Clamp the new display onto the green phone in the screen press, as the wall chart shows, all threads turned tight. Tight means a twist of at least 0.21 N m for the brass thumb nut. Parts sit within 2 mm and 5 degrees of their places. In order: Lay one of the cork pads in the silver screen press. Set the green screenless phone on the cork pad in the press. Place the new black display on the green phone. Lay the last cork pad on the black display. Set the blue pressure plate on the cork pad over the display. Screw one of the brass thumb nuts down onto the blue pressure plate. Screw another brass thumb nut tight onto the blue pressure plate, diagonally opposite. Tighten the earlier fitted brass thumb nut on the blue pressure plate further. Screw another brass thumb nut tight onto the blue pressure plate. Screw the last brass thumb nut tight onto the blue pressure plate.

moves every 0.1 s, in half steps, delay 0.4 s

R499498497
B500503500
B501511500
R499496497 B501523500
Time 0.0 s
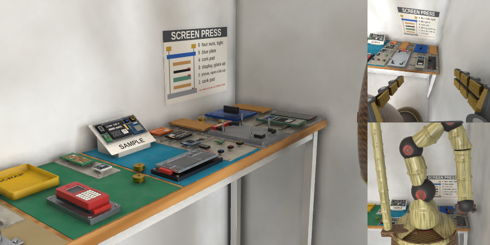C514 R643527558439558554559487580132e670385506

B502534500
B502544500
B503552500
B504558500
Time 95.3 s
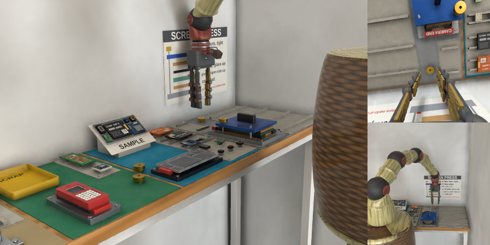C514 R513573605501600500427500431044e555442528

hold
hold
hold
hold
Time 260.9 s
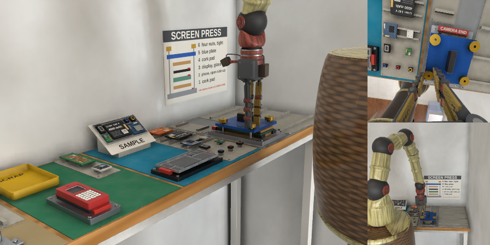C514 R545574542500600500550500587025e567409504

hold
hold
R501486498
R501468498
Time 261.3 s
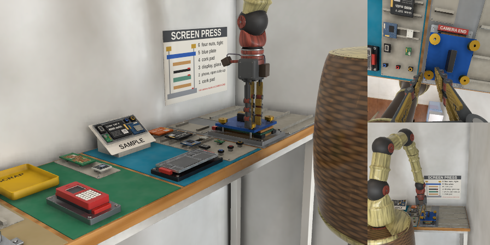C514 R546574542500600500550500586036e567409504

R501440498
R500416496500500500534e520452458
R500400496
R500396496
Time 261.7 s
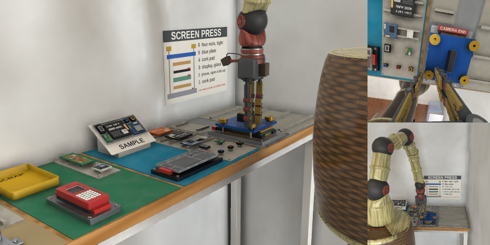C514 R546572542500600500550500586036e567409504

R498406499
R500426500
R501450498
R501468498
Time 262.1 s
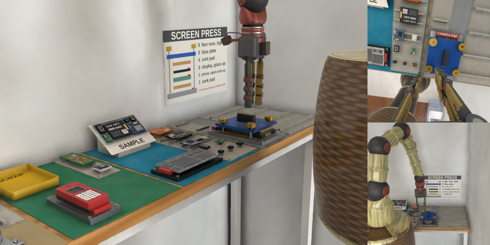C514 R546556542500600501550500586036e572398495

R501484498
hold
hold
hold
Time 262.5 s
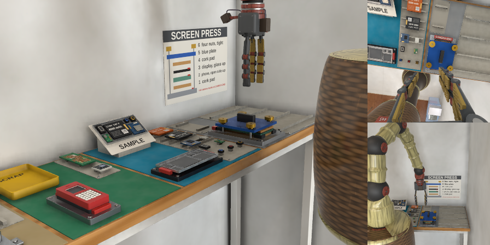C514 R545542542500600500550500586064e576389488

hold
hold
hold
hold
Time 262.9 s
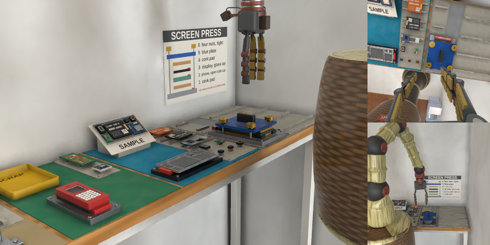C514 R545541542500600500550500586070e576388487

hold
hold
hold
hold
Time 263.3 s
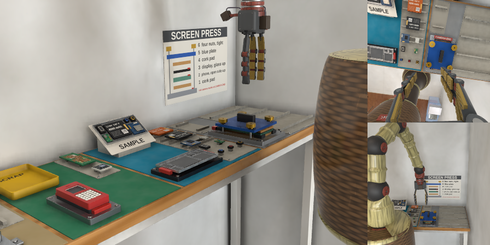C514 R545541542500600500550500586070e576388487

hold
hold
hold
hold
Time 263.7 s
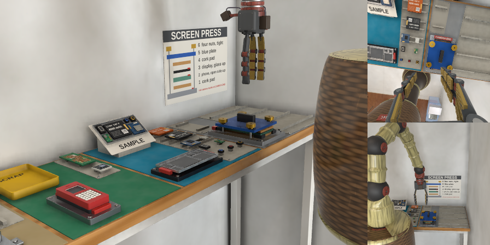C514 R545541542500600500550500586070e576388487

done
